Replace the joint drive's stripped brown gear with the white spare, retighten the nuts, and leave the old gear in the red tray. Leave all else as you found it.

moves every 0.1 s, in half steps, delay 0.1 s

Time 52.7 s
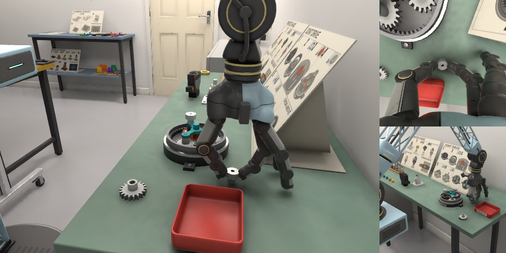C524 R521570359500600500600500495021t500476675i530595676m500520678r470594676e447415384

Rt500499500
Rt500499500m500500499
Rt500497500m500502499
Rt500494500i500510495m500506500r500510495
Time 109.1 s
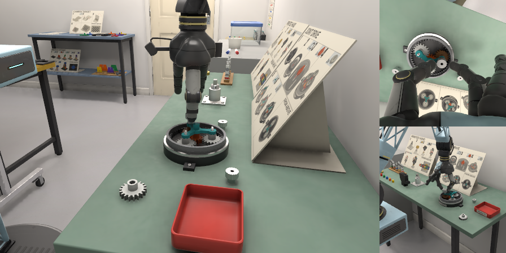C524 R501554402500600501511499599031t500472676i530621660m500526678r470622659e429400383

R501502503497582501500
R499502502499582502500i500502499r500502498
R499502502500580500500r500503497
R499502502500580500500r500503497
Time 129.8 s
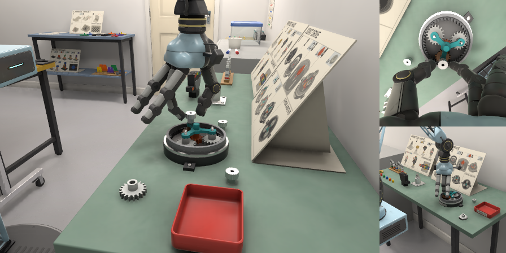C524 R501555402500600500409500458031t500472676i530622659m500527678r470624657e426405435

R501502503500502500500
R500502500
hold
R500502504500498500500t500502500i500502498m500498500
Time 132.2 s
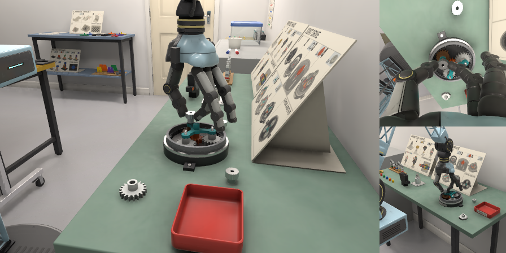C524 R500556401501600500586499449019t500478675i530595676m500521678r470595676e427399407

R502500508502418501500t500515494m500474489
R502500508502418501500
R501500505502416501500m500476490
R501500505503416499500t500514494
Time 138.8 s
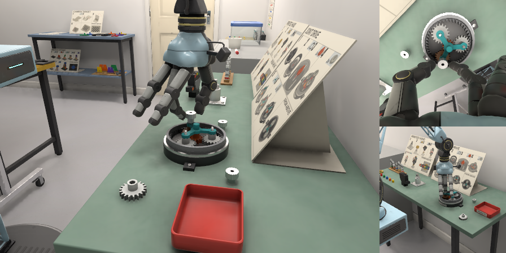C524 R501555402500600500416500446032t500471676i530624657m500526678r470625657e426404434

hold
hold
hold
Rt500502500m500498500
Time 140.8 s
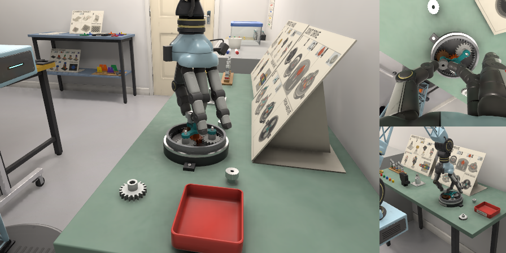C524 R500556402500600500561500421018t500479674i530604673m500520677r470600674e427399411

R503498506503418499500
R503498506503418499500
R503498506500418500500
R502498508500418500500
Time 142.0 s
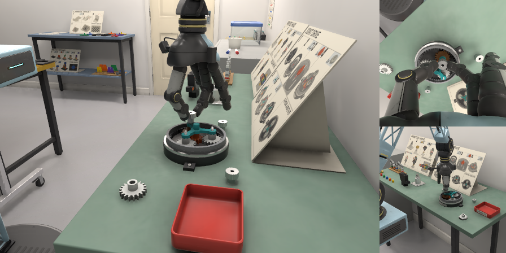C524 R501556401500600500561500579018t500478675i530604673m500519677r470599675e429399388

R499496509502418501500
R498496508502418501500
R499496506500420500500m500460477
R499496506500420500500
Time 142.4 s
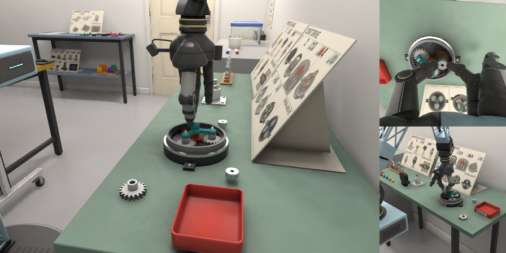C524 R501556402500600500512500599018t500477675i530604673m500519677r470599675e429400382

R499494506500418500500
R500496504500418500500
R500502504500418500500
R501504503500418500500
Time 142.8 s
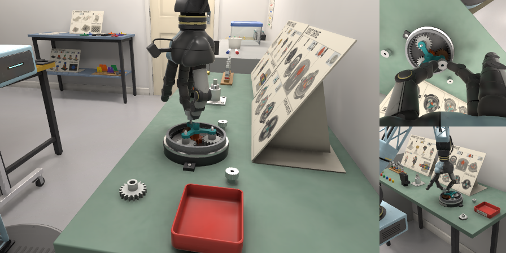C524 R501555402500600500453500588018t500478674i530604673m500519677r470599675e430402374

R500502500500420500500t500529486m500459476
R499502502500420500500
R501500503500424500500
R501490503500452500500
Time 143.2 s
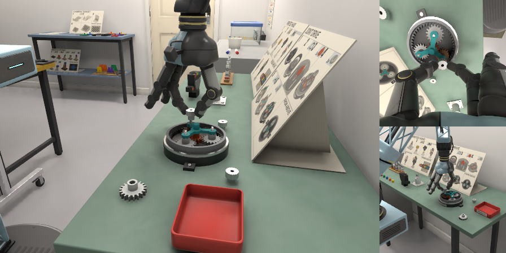C524 R501555402500600499408500540018t500478674i530604673m500519677r470599675e431405364

R501480503
R499468497
R498462492
R493472468500508500500
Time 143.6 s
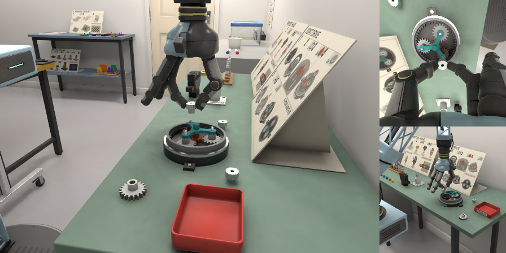C524 R500548401500600500406500534018t500478674i530605673m500519677r470599675e427403363

R487490446500514500500
R481508422500520500500
R476520410500526500500
R477536405500530500500
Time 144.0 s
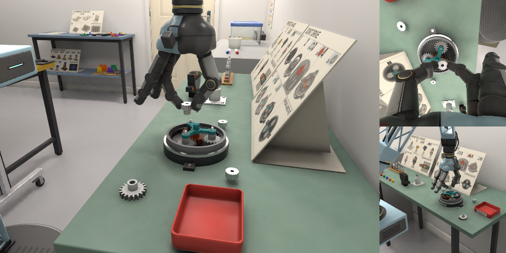C524 R497548386500600500411500546018t500478674i530605673m500519677r470599675e420400358

R478544406499532502500
R480546412499532502500
R480544423500528500500
R484548444500520500500
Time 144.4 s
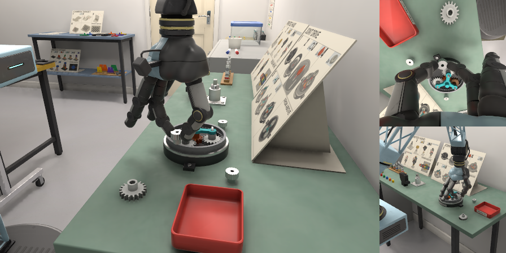C524 R492557367500600500424500565018t500478674i530605672m500519677r470599675e419402351

R491552467499512502500
R498552487497506501500
R499546497
R501532503
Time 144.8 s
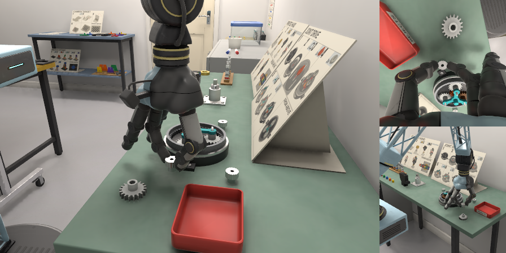C524 R491566362499600500428499569018t500478674i530605672m500519677r470599675e423406349

R501520503
R501510503
Rt500524489i500502498m500465481r500499500
Rt500519492i500499500m500472487r500497501
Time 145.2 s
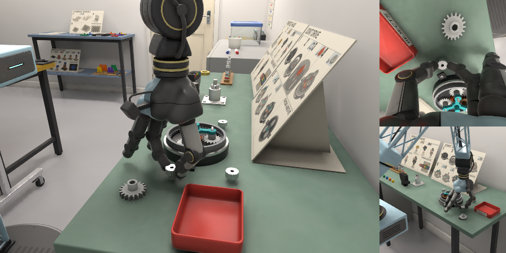C524 R491570362499600500428500569018t500478674i530605672m500519677r470599675e426408349

Rt500514495m500480492r500496502
Rt500509497i500503498m500486495r500498501
R501500503t500503499i500505497m500495498r500501500
R501500503500498500500t500499500i500505497m500499500r500502499
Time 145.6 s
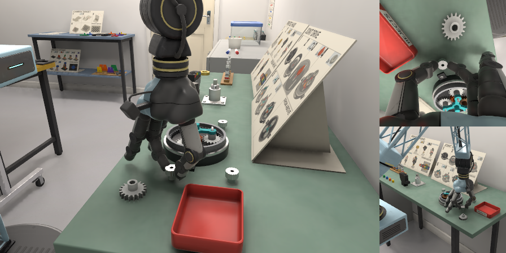C524 R491570362499600500428500569019t500477675i530599676m500520677r470596677e426408349

Rm500499500r500502499
Rt500499500m500499500
Rm500500499
Rt500497500i500506496m500503499r500504498
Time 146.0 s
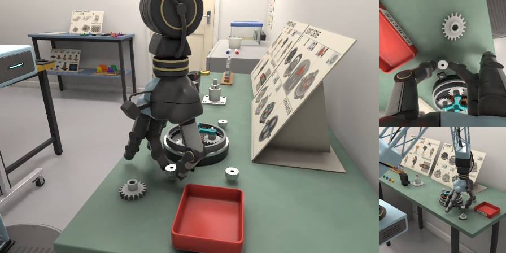C524 R491570362500600500427500569023t500475675i530600675m500522678r470598676e426408349

Rt500496500m500504499
Rt500495500
Rt500497500i500509495m500503500r500507496
R499500502i500511493m500502501r500513491
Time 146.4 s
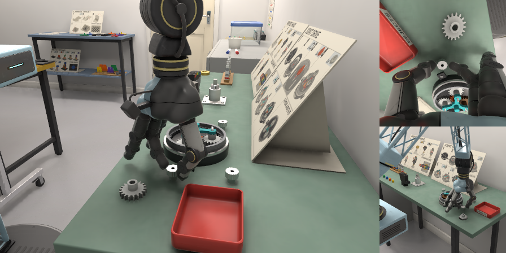C524 R491570362500600500427500569031t500471675i530601675m500526677r470602673e426408349

R499492502t500499501i500516489m500502501r500518488
R500480504500502500500i500512492
R505464512500504500500i500516488r500511491
R509452524502508501500m500501500r500506495
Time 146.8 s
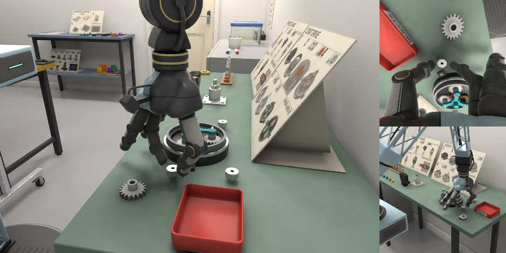C524 R491565363500600500428500570034t500470676i530615665m500527678r470620661e423405350

R519448546502516501500i500509492
R529450566501522503500
R532454579502524504500r500504497
R531458581502528504500
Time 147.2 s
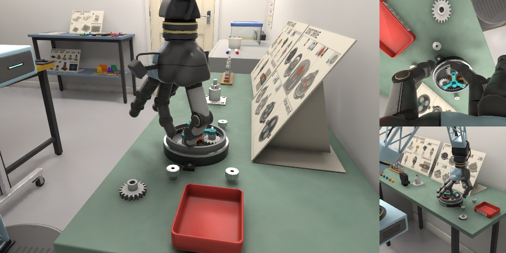C524 R496554375499600501439498579035t500470676i530624658m500528678r470623658e421401357

R528470574503530502500i500501499
R530482568502530501500
R523494555502528501500
R518500545500524500500
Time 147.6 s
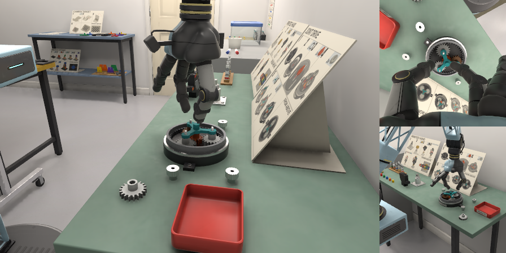C524 R502548389498600503458496591035t500470676i530625657m500528678r470625657e424400365

R512504530500518500500
R507502520500510500500
R504502509
hold
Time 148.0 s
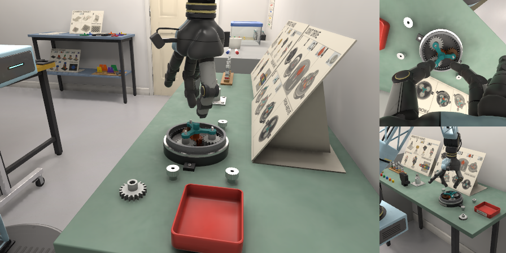C524 R504548393498600503466496594035t500470676i530625657m500528678r470625657e426401368

hold
hold
hold
R499514502t500503500m500497500
R500528500500502500500t500505500m500495500
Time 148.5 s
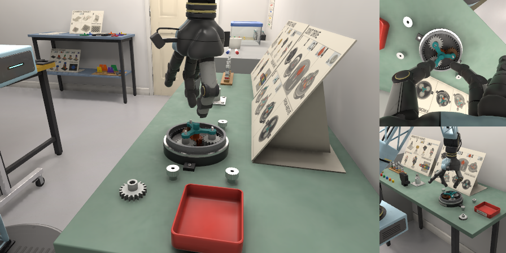C524 R504549393498600503466496594034t500470676i530625657m500528678r470625657e427401368

R500542500t500505500
R499546502t500501500m500499500
R499538502t500510497i500497503m500486495r500497503
R499524502t500501500i500500501m500499500r500500501
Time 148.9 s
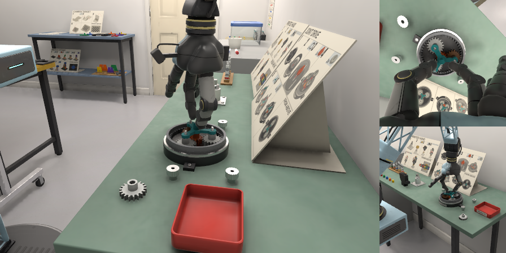C524 R504557393498600503467496594024t500475675i530624657m500522677r470625657e431405368

R499512502t500506498i500499501m500491497r500499501
Rt500514495i500496504m500480492r500496503
Rt500498501i500501499m500503502r500501499
Rm500509504r500504496
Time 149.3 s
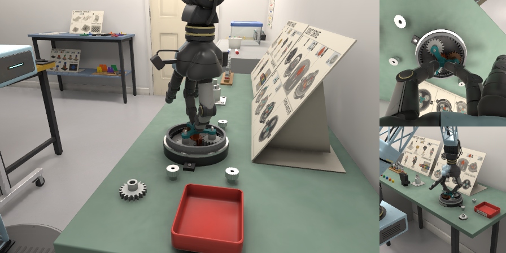C524 R504559393499600503467496594008t500481674i530621660m500512674r470619662e432405368

Rt500494502m500512504r500503497
Rm500506502r500505496
Rt500500501m500498500r500504496
Rt500504500m500494500
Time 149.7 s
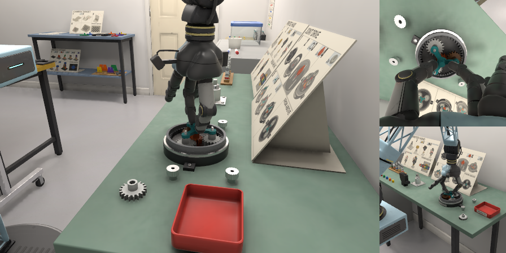C524 R504559393499600503467496594023t500476676i530625657m500522679r470621661e432405368

Rt500505500
Rt500505500m500495500
Rt500504499i500499501m500493498r500504496
Rt500514494i500496504m500478490r500501499
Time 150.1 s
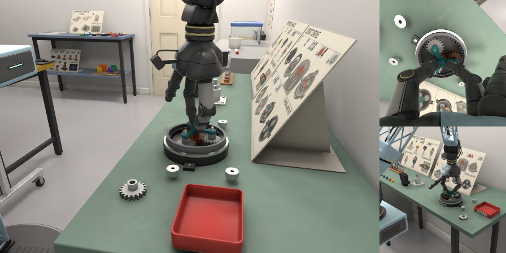C524 R504559393499600503467496594012t500480676i530625657m500516678r470620661e432405368

R501502503t500517492i500493506m500474487r500497502
R501492503t500516493i500491507m500478489r500494505
R501480503t500517492i500490508m500475487r500494505
R501466503t500519491i500493505m500471485r500496503
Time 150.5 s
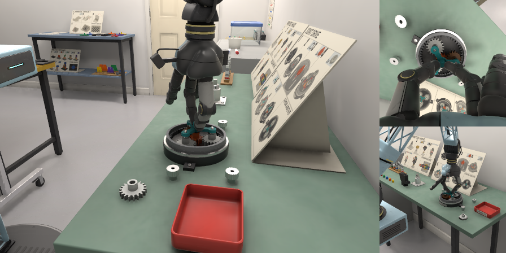C524 R504556393499600503467496594008t500482675i530613667m500513677r470613667e431404368

R499458509t500520491i500496502m500470484r500496502
R496466530t500522490i500498501m500468482r500497502
R494480554i500496503r500498501
R489496582i500493504r500495503
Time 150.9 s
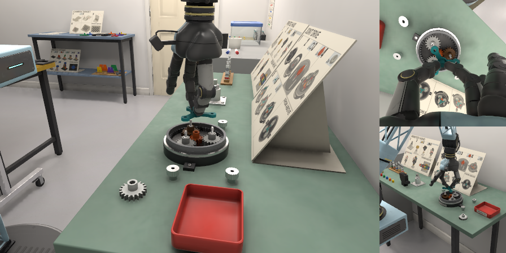C524 R503549399499600504467496594007t500483675i530609670m500513677r470609670e427401371

R485506600i500495503m500468483r500495503
R484524611t500521491i500499500r500495503
R485540609500498500500i500498501r500496502
R487548601
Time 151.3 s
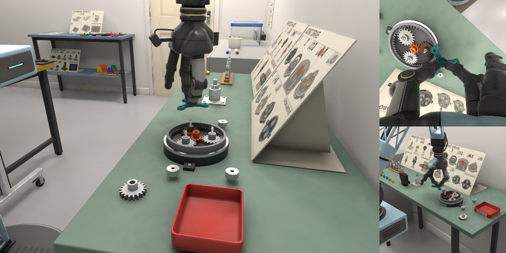C524 R500553420499600503467497594007t500483675i530604672m500513677r470603673e432402382

R486546591t500520491i500496502m500470484r500498501
R490546573t500519491m500471485r500497501
R494550550
R496550526t500518492i500497501m500472486r500497501
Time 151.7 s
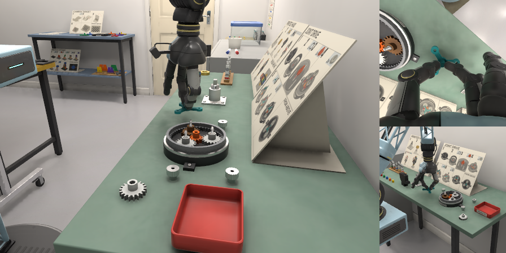C524 R498563436498600503466497594007t500483675i530600674m500513677r470599675e440408392

R497548510m500473486r500496501
R498536503i500497501r500496502
R501524503i500497501r500497501
hold
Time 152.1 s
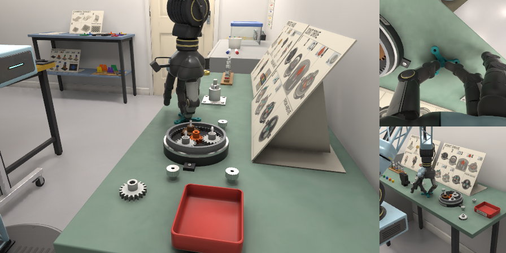C524 R497570437499600503466496594007t500483675i530596676m500514677r470595676e444412394

hold
hold
R499502502500498500500t500509496m500486494
Rt500501500m500499500
Rt500499500m500501500
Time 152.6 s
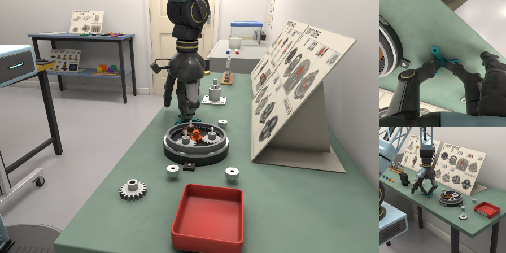C524 R497570437499600503465496594008t500482675i530595676m500514677r470594676e444412394

R502502501
Rt500499499m500500499
Rm500500499
Rt500495500i500502499m500504500r500502499
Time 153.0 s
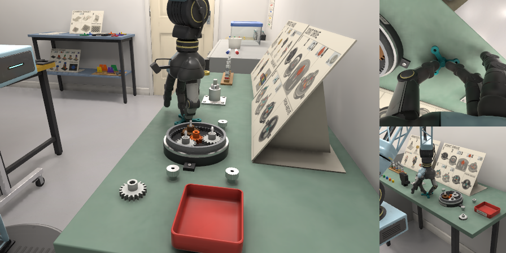C524 R498570437499600503465496594012t500480675i530595676m500516677r470594676e444412393

Rt500491500i500515492m500509500r500514493
Rt500492501i500517491m500508501r500517491
R499500502t500496501i500517490r500520488
R499490502i500515489r500518488
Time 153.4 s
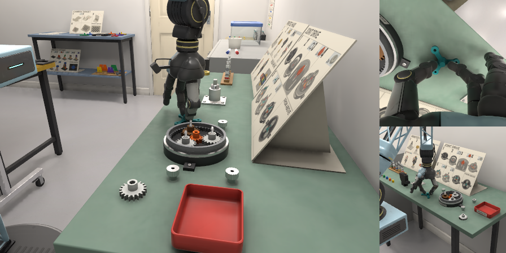C524 R498570437499600503465496594027t500473675i530609669m500524678r470607670e444411393

R500478500500502500500i500513490r500513490
R503464488500516500500i500510492r500508493
R504458474500534500500
R505462456497554501500r500503498
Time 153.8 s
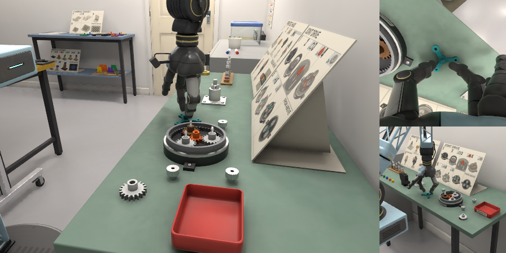C524 R498564435499600504473496596028t500473676i530623658m500524678r470622659e438407392

R507470441497570501500
R508474435499578502500i500501499
R506476434499578502500
R506476434497578501500
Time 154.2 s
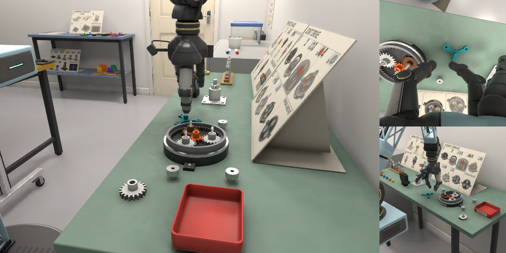C524 R499557422501600503524496597028t500473676i530624657m500524678r470625657e431400392

R505476436497578501500
R505480440497578501500
R506486446499578502500
R506498457499574502500
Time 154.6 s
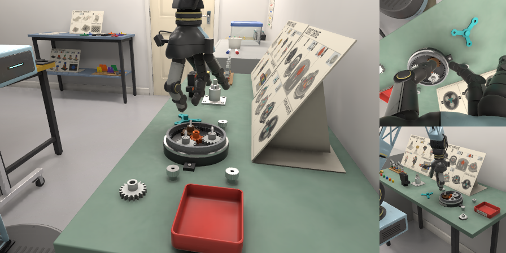C524 R500552408502600502574497567028t500473676i530625657m500524678r470625657e425396393

R505508468497564501500
R503528483497540501500
R500546496499516502500
R500554500500504500500
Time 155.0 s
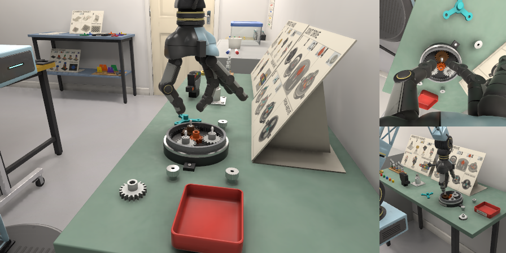C524 R501555402502600501594498534028t500473676i530625657m500524678r470625657e428398395

R501546503
R498534503
R501524503
hold
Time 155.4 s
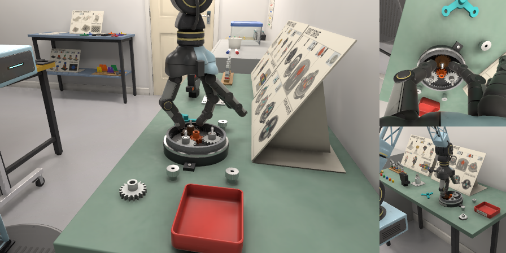C524 R501563402502600501594498533028t500473676i530625657m500524678r470625657e433402396

hold
R499502502
hold
Rt500502500m500499500
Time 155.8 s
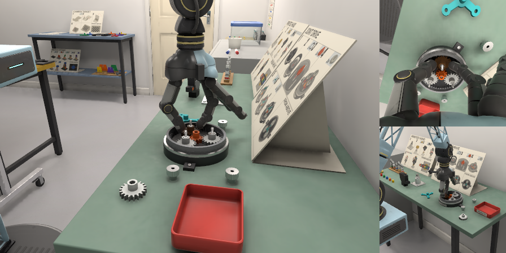C524 R501564402502600501594498533028t500473676i530625657m500524678r470625657e433402396

Rt500505500m500495500
Rt500505500
Rt500505500m500495500
Rt500501500m500499500
Rt500510496i500497503m500485494r500498502
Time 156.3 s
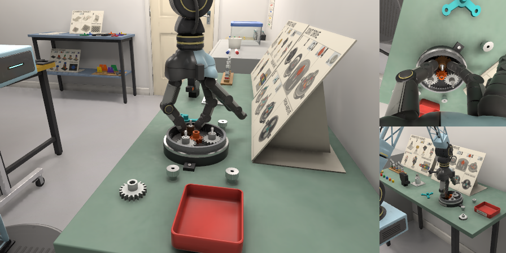C524 R501564402502600501594498533018t500478676i530625657m500520678r470625657e433402396

Rt500522490i500493506m500468484r500495504
Rt500532484i500493506m500456474r500492507
R501502503t500529486i500492506m500459476r500492506
R501492503t500526487i500492506m500462478r500492506
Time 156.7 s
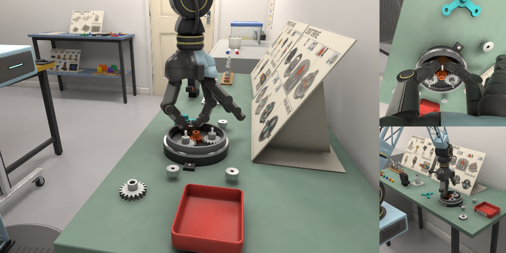C524 R501564402502600501594498533010t500482674i530619662m500515676r470619662e433402396

R502480501t500521491i500492506m500469484r500492506
R502462501i500492505r500492505
R502450501t500522490i500492505m500467482r500492505
R501448498t500523489i500492505m500466481r500492505
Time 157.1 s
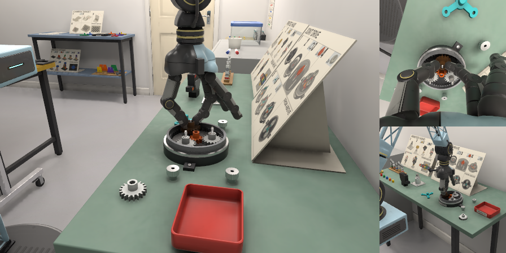C524 R501559402502600501594498533010t500482674i530610668m500515676r470611668e430400396

R501454494t500518492i500492505m500475487r500492505
R504472474t500511496i500492505m500486494r500492505
R507488453t500493504i500516489m500512506r500517488
R510502424
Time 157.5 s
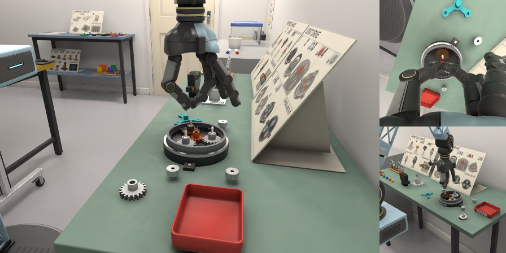C524 R501549398502600501594497533000t500488673i530600674m500506673r470601674e424395392

R512504405i500518487
R506504427t500496501i500512490r500511491
R502502469
hold
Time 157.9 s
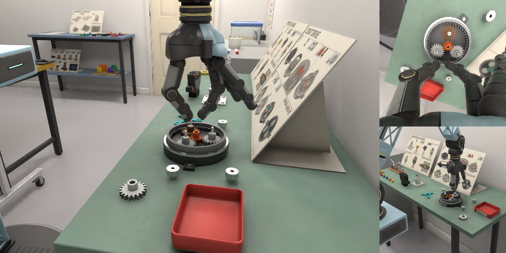C524 R503550383502600502594498533011t500482676i530620661m500516678r470621660e424396386

R501502505
hold
R500502504t500499500m500502500
R500502512t500495500m500505500
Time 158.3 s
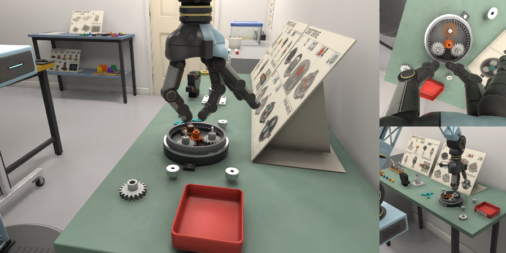C524 R503550382502600501594498533012t500481676i530624657m500517678r470624657e424396386

R499502522t500493500m500508500
R497506545
R494508561t500496500m500504500
R495508569
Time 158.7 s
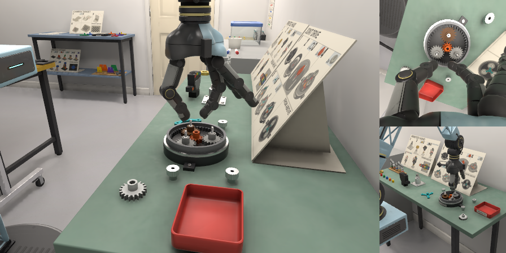C524 R502550389502600501594498533026t500475676i530624657m500524678r470625657e424396390

R495508564
R497516549
R497526533
R500538516
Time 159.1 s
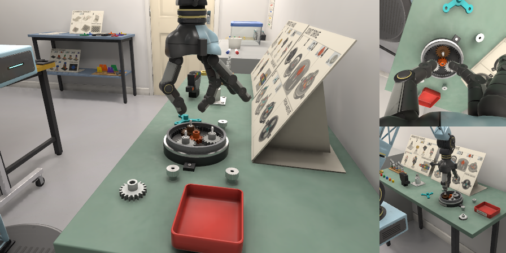C524 R501552400502600501594498533027t500474676i530624657m500524678r470625657e426397395

R500544507
R501544503
R499538502
R499530502
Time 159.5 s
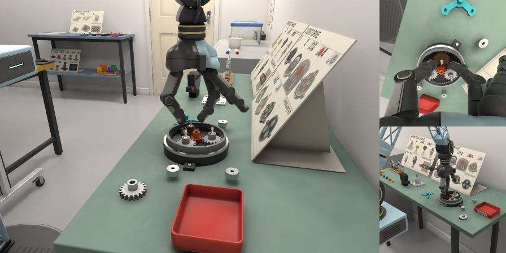C524 R501561401502600501594498533027t500474676i530624657m500524678r470625657e432401395

R501520503498500499500
hold
hold
hold
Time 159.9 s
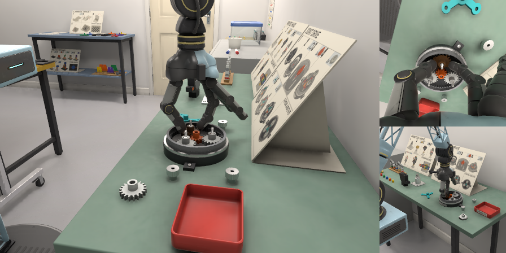C524 R501564401502600500594498533027t500474676i530624657m500524678r470625657e433402396

hold
R501504503
hold
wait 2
Rt500504500m500496500
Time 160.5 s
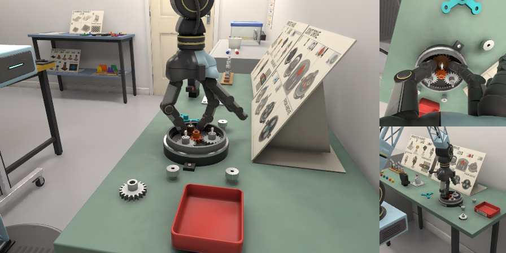C524 R501564401502600500594498533027t500474676i530624657m500524678r470625657e433402396

Rt500505500m500495500
Rt500505500m500495500
Rt500502500m500498500
Rt500510496i500497503m500486494r500498502
Rt500522490i500495505m500469484r500495504
